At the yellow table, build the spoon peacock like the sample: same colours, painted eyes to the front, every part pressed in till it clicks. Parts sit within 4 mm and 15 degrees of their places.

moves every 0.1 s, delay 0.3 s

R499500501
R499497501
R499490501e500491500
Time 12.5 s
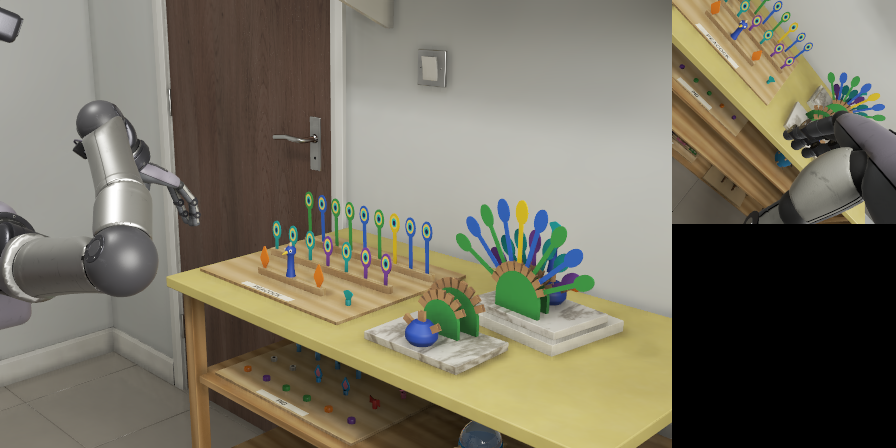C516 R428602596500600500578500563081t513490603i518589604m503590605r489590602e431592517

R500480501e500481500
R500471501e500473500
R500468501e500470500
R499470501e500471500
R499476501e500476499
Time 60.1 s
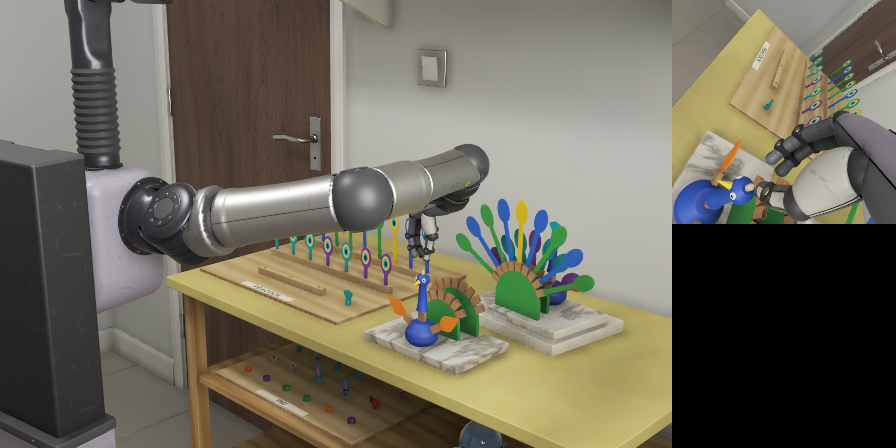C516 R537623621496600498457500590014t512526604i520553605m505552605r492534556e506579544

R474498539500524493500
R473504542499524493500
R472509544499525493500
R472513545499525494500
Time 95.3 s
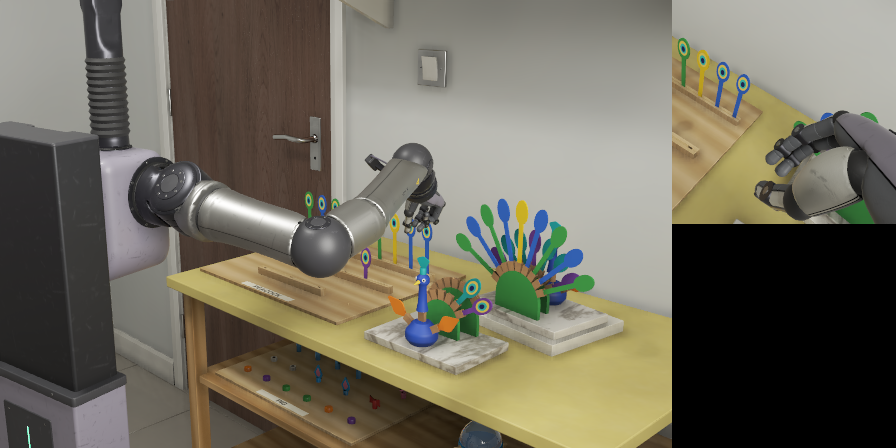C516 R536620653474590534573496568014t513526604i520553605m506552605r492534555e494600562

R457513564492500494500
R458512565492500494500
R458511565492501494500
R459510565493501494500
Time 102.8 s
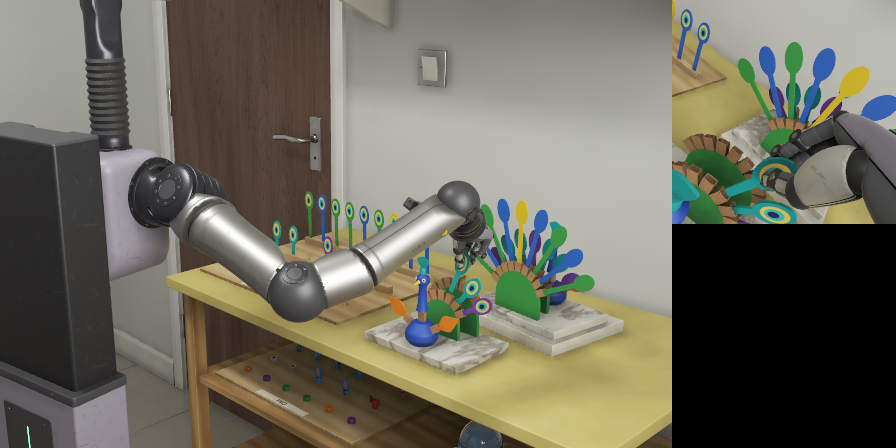C516 R555628621487593534566483573000t513536604i520545605m505543605r492536546e485617557

R497510504
R496512504
R496513504
R496512504
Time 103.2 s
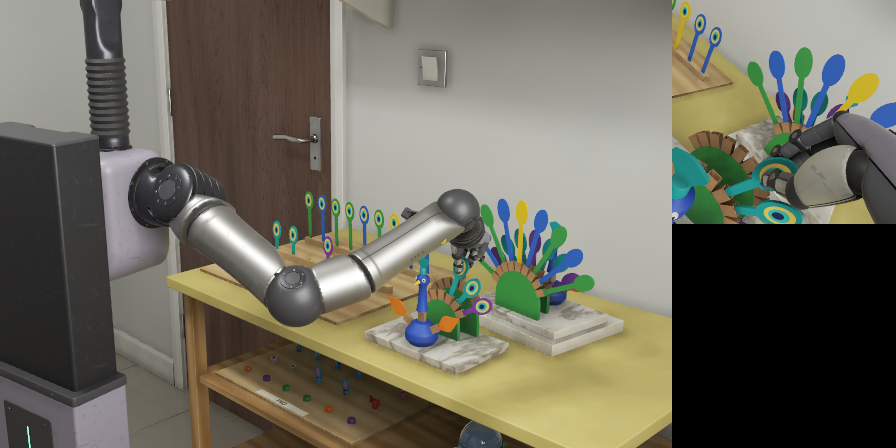C516 R554630621489593534561479576000t513536604i520545605m505543605r492536546e484619557

R497509503
hold
R500502501
R501497500
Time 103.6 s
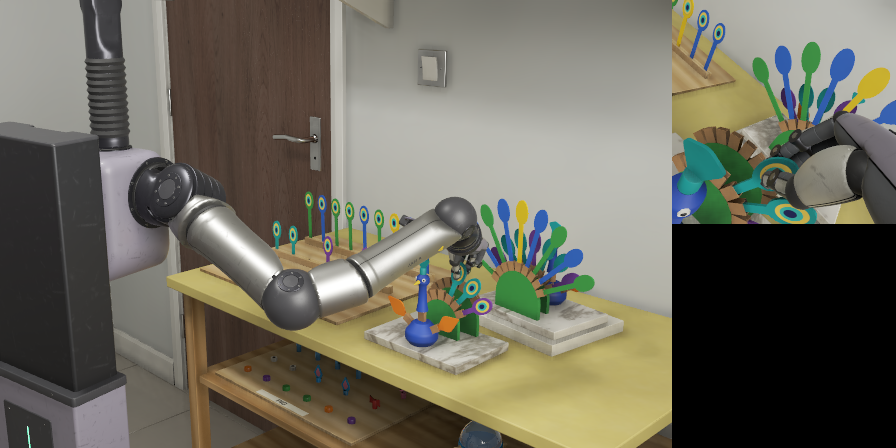C516 R553633622489593535561479576000t513536604i520545605m505543605r492536546e483620556

R501496499e502500502
hold
hold
hold
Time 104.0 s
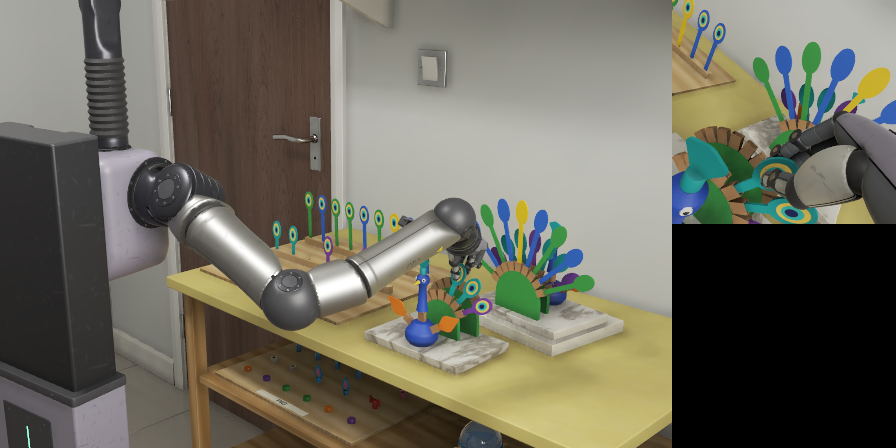C516 R553633622489593535561479576000t513536604i520545605m505543605r492536546e483620556

hold
R500498501t500526486i496484492m499485490
R500499501t499509496i499495498m500495497
Rt500499500i500501500m500501500
R500496500t500498500i500502500m500502500
R500490499t499498500i500503500m500503500
R501482498t499497500i500504500m500504500
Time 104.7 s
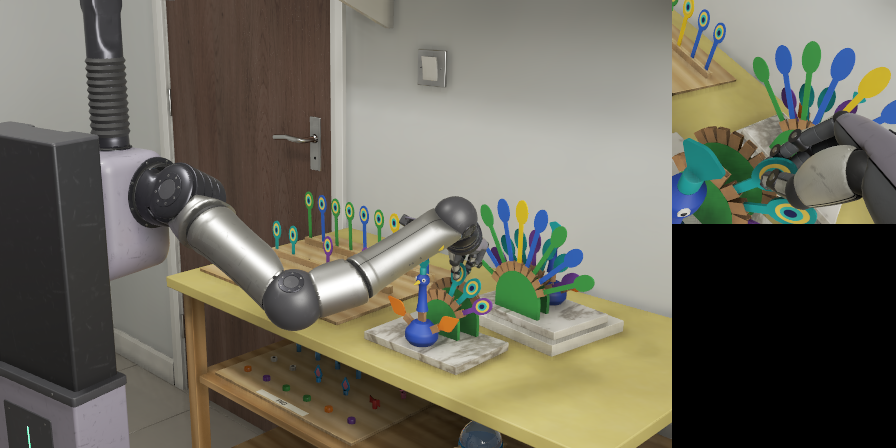C516 R553633622488593534561479576000t513535604i520545605m505543605r492536546e483620557

R501477498t499494500i500506500m500507500r500499504
R500475500i500504500
R495477507499500500500r500499504
R489479517498501500500r500499505
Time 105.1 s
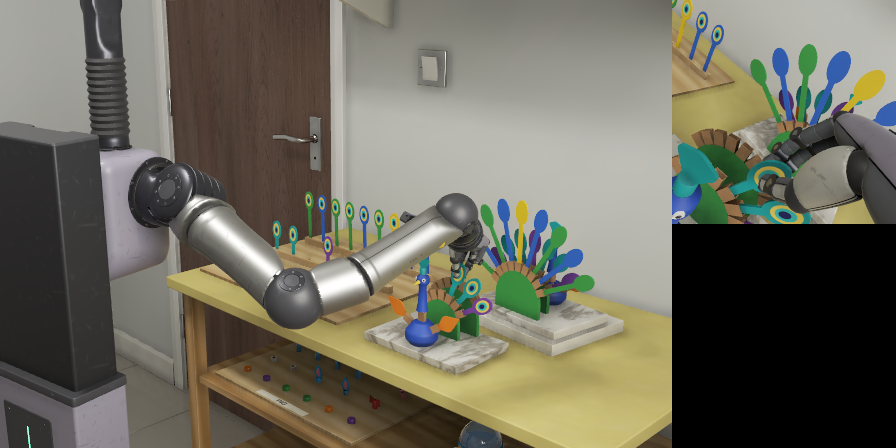C516 R554631622489593534561479576004t513531604i520549605m505547605r492536546e483619557

R480481530496502499500
R474482542494503498500r500499504e507489502
R468486552493503498500e511485505
R466491560492504498500
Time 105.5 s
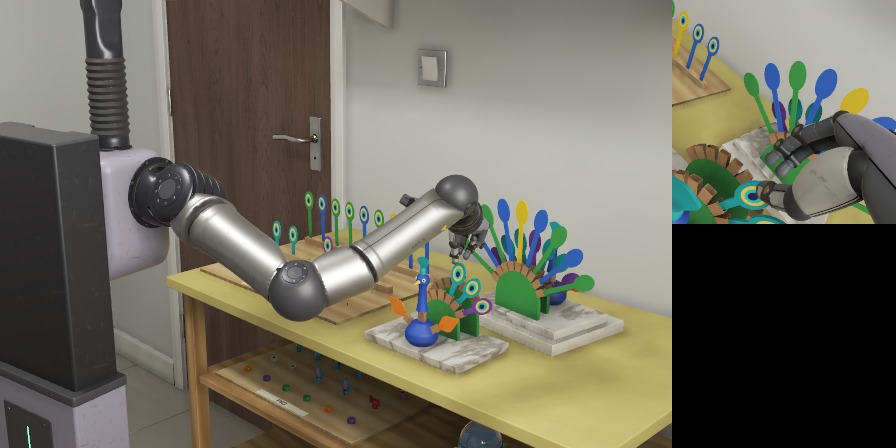C516 R553624623489593534561480576014t512526604i520553605m505552605r492535552e485616557

R465497564492504498500
R466503565491504498500
R467509566491504498500
R469514566492504498500
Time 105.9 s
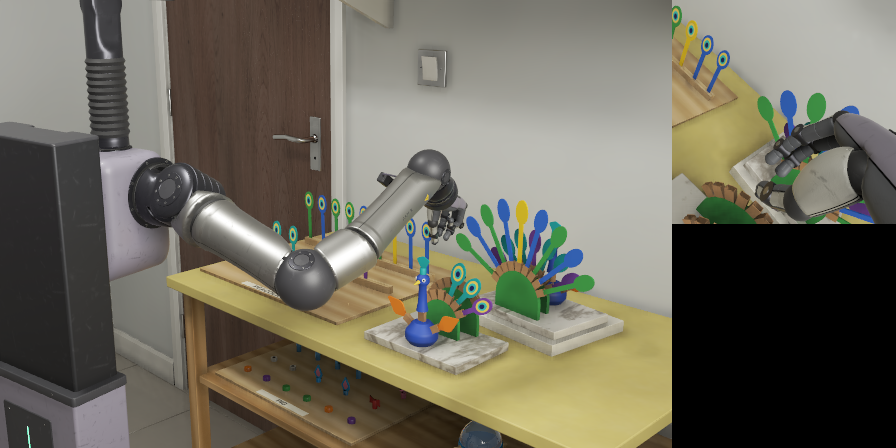C516 R545619637491596527564484575014t512526604i520553605m505552606r492534555e488612558

R470518565492504498500
R472521565492504499500
R473523564492504499500
R473525564493504499500
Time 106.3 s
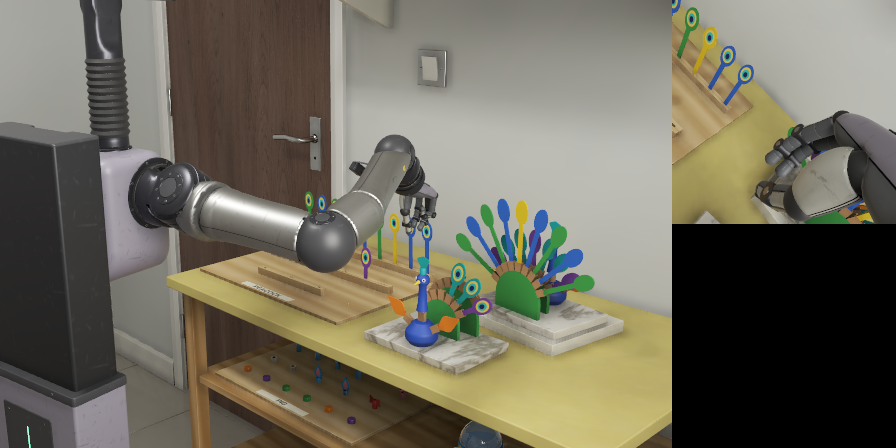C516 R535621657495598518567490574014t512526604i520553605m505552606r492534555e496598564

R473527563493503498500
R473528562494503498500
R474527559494503498500
R476525554495503499500
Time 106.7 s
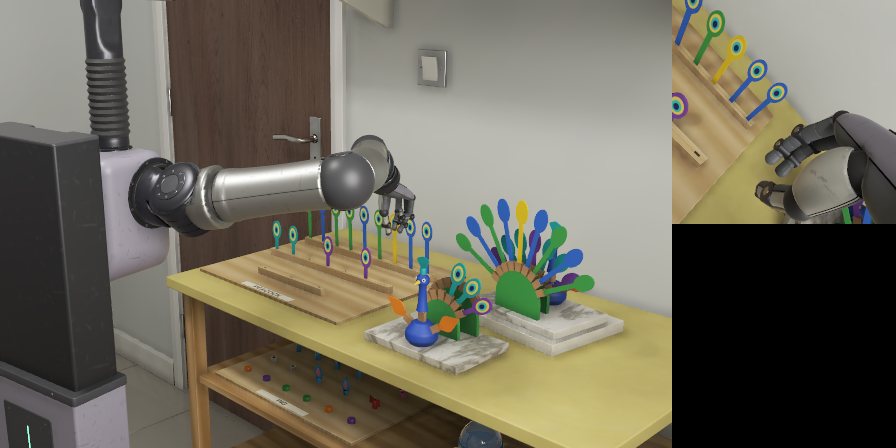C516 R527628677497600509570496571014t512526604i520553605m505552606r492534555e503579582

R479522543496502499500
R484518532
R490512519
hold
